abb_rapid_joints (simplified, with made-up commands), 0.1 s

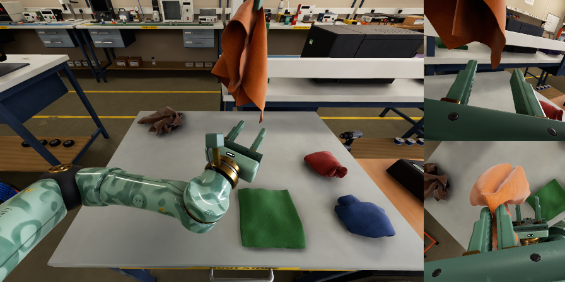R joints 145 5 -95 46 164 -137 125, 572 -73 1256, 24 -1 -97, -48 -87 -11, 7. L joints 76 16 -90 123 -5 -85 108, 503 -96 1018, 84 -54 11, -54 -84 -1, 45. Torso joints 229. Base. Head 0 43. Camera 197 0 1268, 73 0 -68, 0 -100 0
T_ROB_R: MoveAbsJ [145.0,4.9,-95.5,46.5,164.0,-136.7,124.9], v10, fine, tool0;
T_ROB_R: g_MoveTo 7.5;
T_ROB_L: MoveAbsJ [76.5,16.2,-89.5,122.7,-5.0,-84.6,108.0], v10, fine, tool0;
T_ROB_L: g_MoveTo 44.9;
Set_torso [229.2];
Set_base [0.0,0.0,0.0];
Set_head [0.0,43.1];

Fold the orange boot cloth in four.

T_ROB_R: g_MoveTo 4.3;
Set_base [0.0,0.1,0.0];
